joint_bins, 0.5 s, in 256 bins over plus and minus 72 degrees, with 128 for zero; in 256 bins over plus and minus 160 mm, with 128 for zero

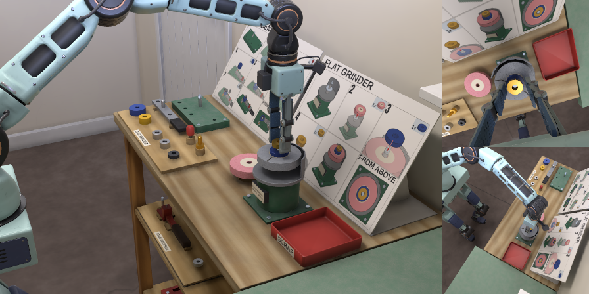R joints -17 51 -36 61 28 75 169, 661 -4 180, 0 0 -100, -7 -100 0, 44. Torso joints 358. Base. Camera 47 -1066 798, 36 81 -46, 91 -41 -2

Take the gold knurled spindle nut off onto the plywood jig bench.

128 128 128 128 128 128 129 42 128 128 128 128
